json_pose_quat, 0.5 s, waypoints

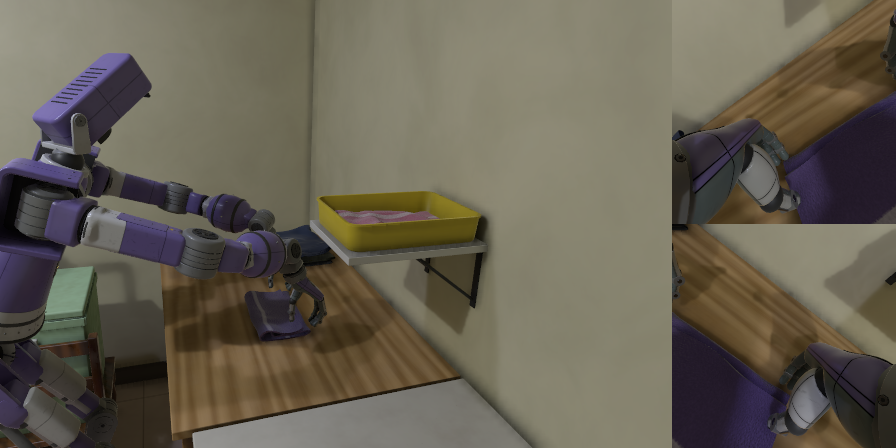R 648 -88 45, -23 0 -97, 97 1 -23, 44, tips 15 17 125, 21 77 125, 4 77 126, -13 77 122. L 644 147 44, -23 0 -97, -97 0 23, 46, tips 15 -17 125, 21 -77 125, 4 -77 125, -13 -78 122. Base. Camera 270 -1297 731, 34 89 -30, 94 -35 4
{"right": {"position": [0.648, -0.088, 0.045], "rotation": [0.080, -0.700, -0.705, 0.082], "gripper": 0.044, "thumb": [0.015, 0.017, 0.125], "index": [0.021, 0.077, 0.125], "middle": [0.004, 0.077, 0.126], "ring": [-0.013, 0.077, 0.122]}, "left": {"position": [0.644, 0.147, 0.044], "rotation": [0.082, 0.703, -0.702, -0.079], "gripper": 0.046, "thumb": [0.015, -0.017, 0.125], "index": [0.021, -0.077, 0.125], "middle": [0.004, -0.077, 0.125], "ring": [-0.013, -0.078, 0.122]}, "base": [0.000, 0.000, 0.000]}

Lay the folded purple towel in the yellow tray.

{"right": {"position": [0.645, -0.088, 0.079], "rotation": [0.057, -0.702, -0.707, 0.061], "gripper": 0.052, "thumb": [0.015, 0.013, 0.125], "index": [0.021, 0.080, 0.125], "middle": [0.004, 0.081, 0.126], "ring": [-0.013, 0.081, 0.122]}, "left": {"position": [0.641, 0.148, 0.078], "rotation": [0.061, 0.706, -0.704, -0.057], "gripper": 0.052, "thumb": [0.015, -0.013, 0.125], "index": [0.021, -0.080, 0.125], "middle": [0.004, -0.081, 0.125], "ring": [-0.013, -0.080, 0.122]}}
